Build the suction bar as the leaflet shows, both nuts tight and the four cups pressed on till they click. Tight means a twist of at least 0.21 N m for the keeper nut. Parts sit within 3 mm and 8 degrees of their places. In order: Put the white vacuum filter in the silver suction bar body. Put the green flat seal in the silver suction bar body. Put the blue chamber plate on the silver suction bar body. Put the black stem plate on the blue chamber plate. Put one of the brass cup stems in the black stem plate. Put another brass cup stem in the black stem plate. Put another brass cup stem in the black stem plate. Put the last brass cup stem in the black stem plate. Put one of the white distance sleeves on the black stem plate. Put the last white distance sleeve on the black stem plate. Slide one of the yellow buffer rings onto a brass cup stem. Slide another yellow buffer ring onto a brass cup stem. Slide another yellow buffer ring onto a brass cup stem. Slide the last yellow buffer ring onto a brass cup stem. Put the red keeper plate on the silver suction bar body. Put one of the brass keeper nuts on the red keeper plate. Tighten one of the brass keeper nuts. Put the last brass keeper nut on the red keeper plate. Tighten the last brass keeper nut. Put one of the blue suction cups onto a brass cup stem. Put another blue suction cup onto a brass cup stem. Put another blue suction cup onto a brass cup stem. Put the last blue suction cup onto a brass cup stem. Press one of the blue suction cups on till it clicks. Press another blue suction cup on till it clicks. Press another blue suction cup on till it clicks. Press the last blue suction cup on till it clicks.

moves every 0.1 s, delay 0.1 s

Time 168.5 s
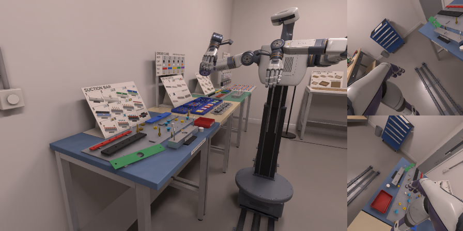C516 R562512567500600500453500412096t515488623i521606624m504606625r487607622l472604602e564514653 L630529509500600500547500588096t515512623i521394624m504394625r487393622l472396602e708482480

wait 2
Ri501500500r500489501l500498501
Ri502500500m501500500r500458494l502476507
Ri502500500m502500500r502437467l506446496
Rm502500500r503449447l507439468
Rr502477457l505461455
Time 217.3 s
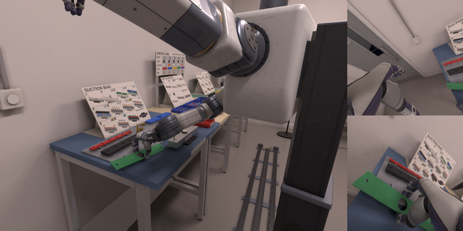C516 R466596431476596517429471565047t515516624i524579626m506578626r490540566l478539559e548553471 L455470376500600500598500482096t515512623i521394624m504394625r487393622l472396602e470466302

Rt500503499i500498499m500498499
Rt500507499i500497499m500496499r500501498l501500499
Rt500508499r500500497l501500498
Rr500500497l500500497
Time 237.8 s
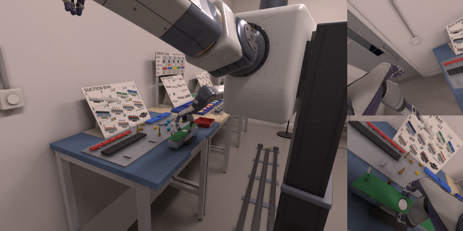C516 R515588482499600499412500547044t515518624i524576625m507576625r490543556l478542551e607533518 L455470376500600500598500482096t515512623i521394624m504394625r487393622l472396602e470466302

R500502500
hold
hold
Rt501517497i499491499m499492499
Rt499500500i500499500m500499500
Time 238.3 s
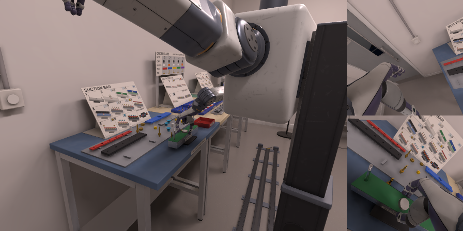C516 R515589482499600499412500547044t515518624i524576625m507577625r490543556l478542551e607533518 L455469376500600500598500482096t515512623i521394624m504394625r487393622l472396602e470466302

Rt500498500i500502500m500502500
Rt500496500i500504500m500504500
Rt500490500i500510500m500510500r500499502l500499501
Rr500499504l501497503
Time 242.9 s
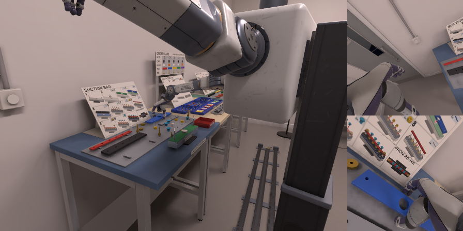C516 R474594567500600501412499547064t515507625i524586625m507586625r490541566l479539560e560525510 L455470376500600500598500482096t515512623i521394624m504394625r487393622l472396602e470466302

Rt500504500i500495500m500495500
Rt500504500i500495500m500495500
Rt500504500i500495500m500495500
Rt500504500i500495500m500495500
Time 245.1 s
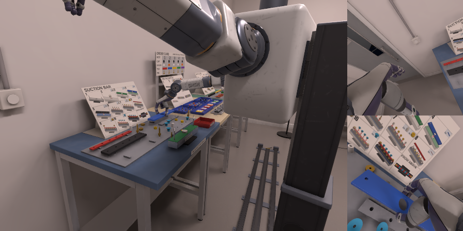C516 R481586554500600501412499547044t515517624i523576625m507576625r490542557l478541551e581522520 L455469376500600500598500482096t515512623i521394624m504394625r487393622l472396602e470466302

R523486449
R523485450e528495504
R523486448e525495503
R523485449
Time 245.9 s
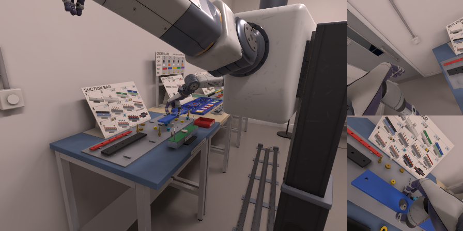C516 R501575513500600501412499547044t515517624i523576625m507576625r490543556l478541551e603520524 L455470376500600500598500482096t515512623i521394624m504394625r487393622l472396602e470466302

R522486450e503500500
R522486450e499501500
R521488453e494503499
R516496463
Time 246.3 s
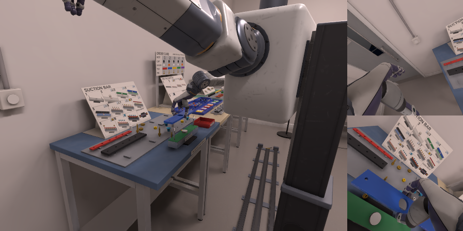C516 R510570493499600501412499547044t515517624i523576625m507576625r490543556l478541551e605521523 L455470376500600500598500482096t515512623i521394624m504394625r487393622l472396602e470466302

R510505475
R505507489
R502503495
hold
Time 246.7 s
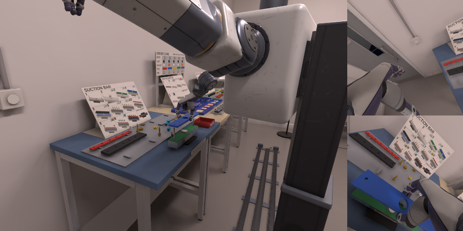C516 R515571482500600501412499547044t515517624i523576625m507576625r490543556l478541551e604524522 L455470376500600500598500482096t515512623i521394624m504394625r487393622l472396602e470466302

hold
hold
R498500501
R497502502
hold
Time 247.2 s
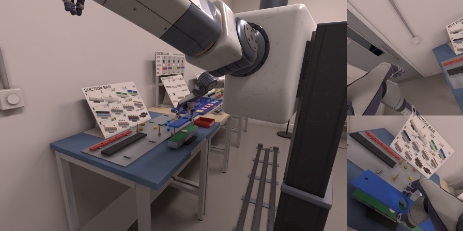C516 R515571482500600501412500547044t515517624i523576625m507576625r490543556l478541551e603524522 L455470376500600500598500482096t515512623i521394624m504394625r487393622l472396602e470466302

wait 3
R500499500
hold
R501500501
R501502500
R501503500
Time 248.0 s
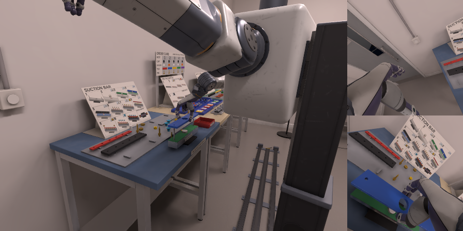C516 R515572483500600501412500547044t515517624i523576625m507576625r490543556l478541551e603524522 L455470376500600500598500482096t515512623i521394624m504394625r487393622l472396602e470466302

R500504499
R500505500
R500505500
R500504500
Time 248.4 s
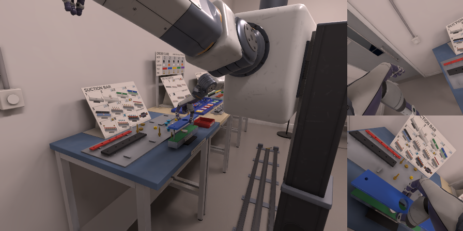C516 R515574483500600500412500547044t515517624i523576625m507576625r490543556l478541551e604525522 L455470376500600500598500482096t515512623i521394624m504394625r487393622l472396602e470466302

R500504500
R500505500
R500504500
R500502499
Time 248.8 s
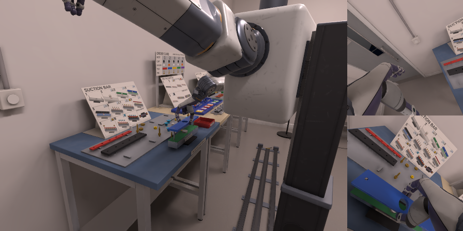C516 R515576483500600501412500547044t515517624i523576625m507576625r490543556l478541551e604526521 L455470376500600500598500482096t515512623i521394624m504394625r487393622l472396602e470466302

hold
R500500499
R500500500
hold
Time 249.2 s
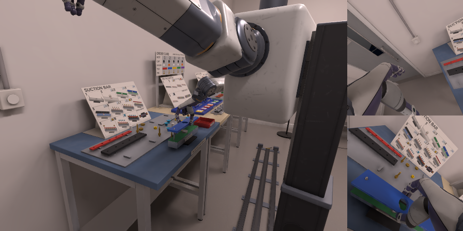C516 R515577483500600501412500547044t515517624i523576625m507576625r490543556l478541551e604527521 L455470376500600500598500482096t515512623i521394624m504394625r487393622l472396602e470466302

R500500501
R500501500
hold
hold
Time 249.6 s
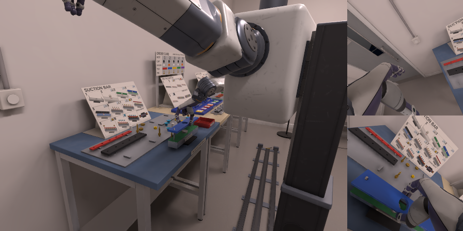C516 R515577483500600501412500547044t515517624i523576625m507576625r490543556l478541551e604527521 L455470376500600500598500482096t515512623i521394624m504394625r487393622l472396602e470466302

hold
R500508500
R500517499
R501522499
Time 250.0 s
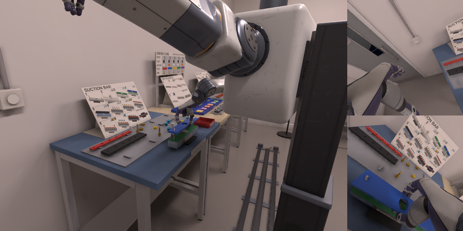C516 R515580483500600501412500547044t515517624i523576625m507576625r490543556l478541551e604528521 L455470376500600500598500482096t515512623i521394624m504394625r487393622l472396602e470466302

R501518499
R500514500e501503499
R500510500
R500505500
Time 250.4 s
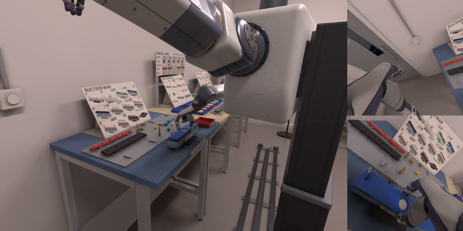C516 R515587482500600500412500547044t515517624i523576625m507576625r490543556l478541551e605531519 L455470376500600500598500482096t515512623i521394624m504394625r487393622l472396602e470466302

hold
Rt501532492i500484497m499484496
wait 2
R500501500t500517497i499492499m500492498
Rt500501500i499500500m500500499
Rt500498500i499502500m500502500
Rt500496500i500504500m500504500
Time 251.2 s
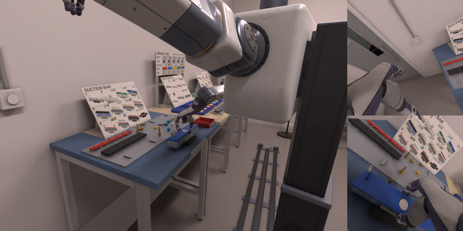C516 R515588483500600501412499547047t515515625i524577625m506577625r490543556l478541551e605531519 L455469376500600500598500482096t515512623i521394624m504394625r487393622l472396602e470466302

Rt500490499i500510500m500510500r500499502l500499502
Ri500510500r500497503l501497503
Rt500496500i500504500m500505500r500498506l500498505
Rr500499504
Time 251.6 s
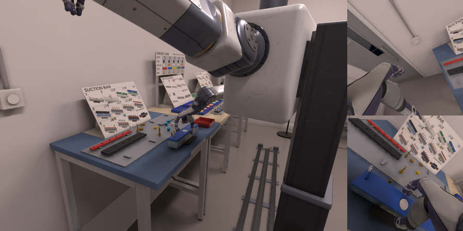C516 R515588482500600501412500547065t515506624i524587625m507586625r490540559l479539553e605531519 L455470376500600500598500482096t515512623i521394624m504394625r487393622l472396602e470466302

Rt500502501m500499500r500500503l500500502
Rr500500502l501500502
Rt500501500r500500502
Rr500500502
Rr500500502l500500502
R500498500r500500502
R500489500
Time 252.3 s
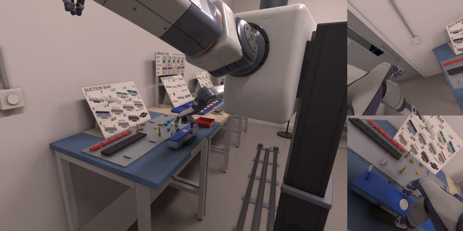C516 R515588483500600501412500547062t515508625i524585626m507586625r490540564l479539558e605531519 L455470376500600500598500482096t515512623i521394624m504394625r487393622l472396602e470466302

R497479499t500499500i500501500m500501500
R486475496
R472478491
R458489487e453505496
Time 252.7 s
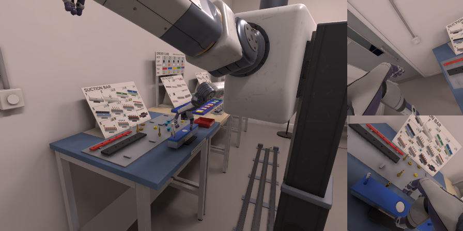C516 R513582482500600501412500547063t515508624i524586626m507586625r490540566l479539559e603529520 L455469376500600500598500482096t515512623i521394624m504394625r487393622l472396602e470466302

R451500485e448508491
R449506484e448510486
R450506484e451510483
R450506484e452507481
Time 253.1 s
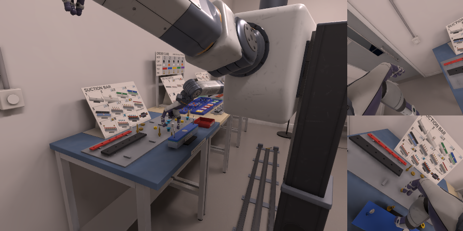C516 R495580476500600500412500547064t515507624i524586626m507586625r490540566l479539559e583532516 L455470376500600500598500482096t515512623i521394624m504394625r487393622l472396602e470466302

R450506485
R449506484
R449506484
R448506484
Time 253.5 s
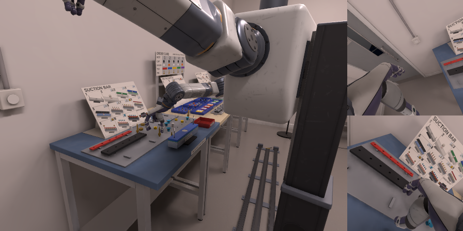C516 R475582469501600500412500547064t515507624i524586626m507586625r490540566l479539559e564535507 L455469376500600500598500482096t515512623i521394624m504394625r487393622l472396602e470466302

R449506485e459496471
R450506484
R453506486
R463508489
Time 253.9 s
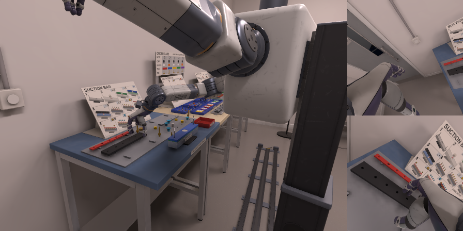C516 R454585462501600500412500547064t515507624i524586626m507586625r490540566l479539559e547534495 L455469376500600500598500482096t515512623i521394624m504394625r487393622l472396602e470466302

R475510493
R488508497
hold
hold
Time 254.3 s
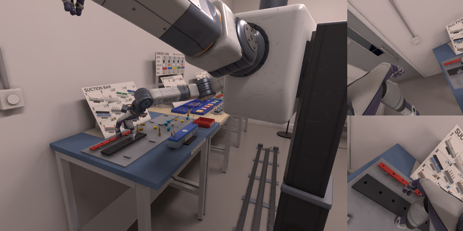C516 R443588458500600500412500547064t515507624i524586626m507586625r490540566l479539559e539534485 L455470375500600500598500482096t515512623i521394624m504394625r487393622l472396602e470466302

hold
R500500500499500500500
hold
hold
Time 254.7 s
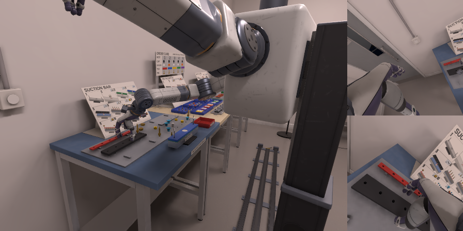C516 R443588459500600500412500547064t515507624i524586626m507586625r490540566l479539559e539534485 L455469376500600500598500482096t515512623i521394624m504394625r487393622l472396602e470466302

R500507500
R500513500500501500500
R500516499
R500514500
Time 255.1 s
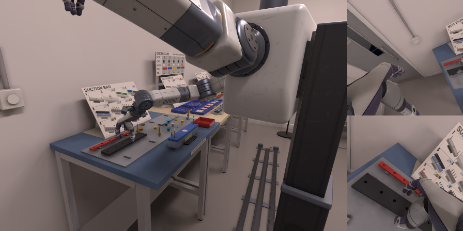C516 R443591459500600500412500547064t515507624i524586626m507586625r490540566l479539559e540535484 L455469376500600500598500482096t515512623i521394624m504394625r487393622l472396602e470466302

R500509500
hold
hold
Rt500505500i500495500m500495500
hold
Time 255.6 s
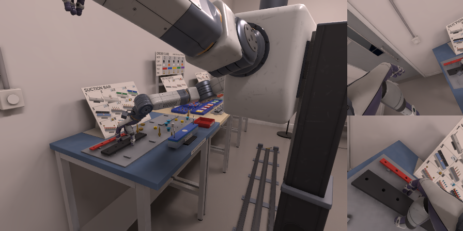C516 R443594459500600500412500548064t515507624i524586626m507586625r490540566l479539559e540536483 L455470376500600500598500482096t515512623i521394624m504394625r487393622l472396602e470466302

R500500500i500495500m500495500
Rt500504500i500495500m500495500
Rt500504500i500495500m500495500
Rt500504500i500495500m500495500
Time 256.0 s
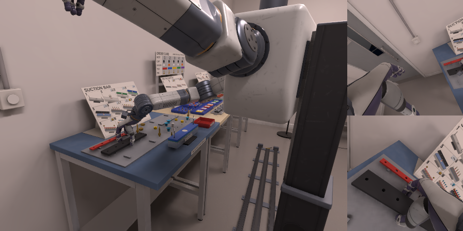C516 R443594459500600500412500548053t515512624i524580626m506580625r490540566l479539559e540536483 L455470376500600500598500482096t515512623i521394624m504394625r487393622l472396602e470466302

Rt500504500i499500500m500499500
Rt500504499i500497499m500497499
Rt501516498i499491499m500492498r500501498l500501498
Rt502527494i499485497m499486496r500500497l501500497
Rt503531492i498484497m499485495l501501497
Rt503532491i498483496m499484495r500500497l501501498
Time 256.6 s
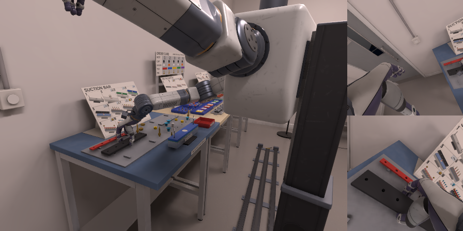C516 R443594459500600500412500548045t515517624i524576625m507577625r490541564l479539557e540536483 L455470376500600500598500482096t515512623i521394624m504394625r487393622l472396602e470466302

Rr500500497l500500498
Rl500500498
Ri499483497r500500497l500500498
hold
